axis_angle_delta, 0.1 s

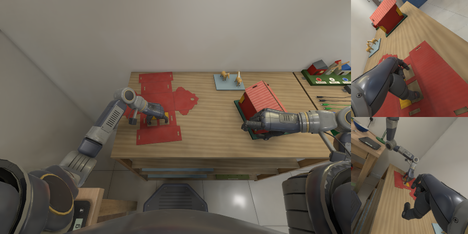R 314 -264 1058, 10 37 -93, 24 89 38, 28, tips 16 17 107, 16 76 107, 6 43 74, -10 40 66, -21 39 60. L 471 93 865, 0 1 -100, -11 99 1, 49, tips 15 -3 125, 15 -90 125, 6 -43 74, -10 -40 66, -21 -39 60. Base. Head 0 58. Camera 102 -1 1509, 53 0 -85, 0 -100 0

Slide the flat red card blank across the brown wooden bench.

right position: 0.0 0.0 0.0; gripper: 2.8; thumb: 0.0 0.0 0.0; index: 0.0 0.0 0.0; middle: 0.0 0.0 -0.1; ring: 0.0 0.0 -0.1; little: 0.0 0.0 0.0
left position: 0.0 -0.1 -0.8; rotation: -0.28 -0.95 -0.12 0.1; thumb: 0.0 -0.1 -0.1; index: 0.0 0.0 0.0; middle: 0.0 0.0 0.0; ring: 0.0 0.0 -0.1; little: 0.0 0.0 0.0
base: 0.0 0.0 0.0
head: 0.1 0.0
